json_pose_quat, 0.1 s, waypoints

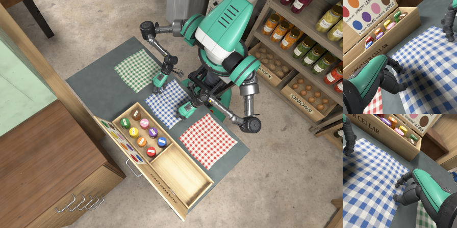R 475 -96 16, 1 11 -99, 100 0 1, 28, tips 15 24 125, 24 57 126, 7 77 125, -10 40 66, -21 39 60. L 488 100 16, 1 -11 -99, -99 14 -2, 30, tips 15 -17 124, 24 -57 126, 7 -68 126, -10 -41 66, -22 -39 60. Base. Camera 922 387 1264, -29 -24 -93, -73 68 5
{"right": {"position": [0.475, -0.096, 0.016], "rotation": [0.035, -0.706, -0.706, -0.044], "gripper": 0.028, "thumb": [0.015, 0.024, 0.125], "index": [0.024, 0.057, 0.126], "middle": [0.007, 0.077, 0.125], "ring": [-0.010, 0.040, 0.066], "little": [-0.021, 0.039, 0.060]}, "left": {"position": [0.488, 0.100, 0.016], "rotation": [0.033, 0.654, -0.754, 0.044], "gripper": 0.030, "thumb": [0.015, -0.017, 0.124], "index": [0.024, -0.057, 0.126], "middle": [0.007, -0.068, 0.126], "ring": [-0.010, -0.041, 0.066], "little": [-0.022, -0.039, 0.060]}, "base": [0.000, 0.000, 0.000]}

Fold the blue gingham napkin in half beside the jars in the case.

{"right": {"position": [0.475, -0.097, 0.011], "rotation": [0.036, -0.705, -0.707, -0.043], "gripper": 0.024, "thumb": [0.015, 0.026, 0.124], "index": [0.024, 0.053, 0.126], "middle": [0.006, 0.077, 0.125], "ring": [-0.010, 0.039, 0.064], "little": [-0.021, 0.039, 0.059]}, "left": {"position": [0.487, 0.100, 0.012], "rotation": [0.040, 0.653, -0.756, 0.039], "gripper": 0.027, "index": [0.024, -0.053, 0.126], "middle": [0.007, -0.065, 0.125], "ring": [-0.010, -0.040, 0.066], "little": [-0.022, -0.039, 0.059]}}
